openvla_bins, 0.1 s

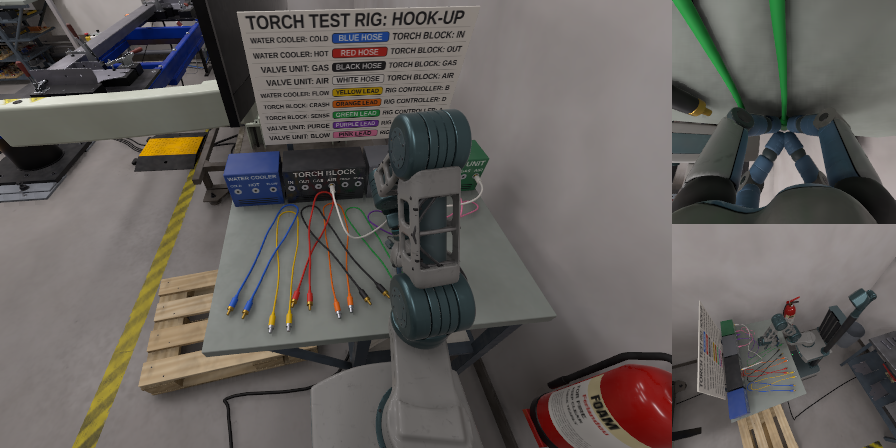R 227 183 724, 32 94 10, 86 -24 -46, 7, tips 0 -17 155, 18 0 156, 0 9 151, -8 0 151. Base. Head -6 49. Camera 688, 0 -66 -75

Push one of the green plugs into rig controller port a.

128 122 123 128 125 128 0 128 128 128 128 128 128 128 128 128 128 128 128 128 128 128 128 128
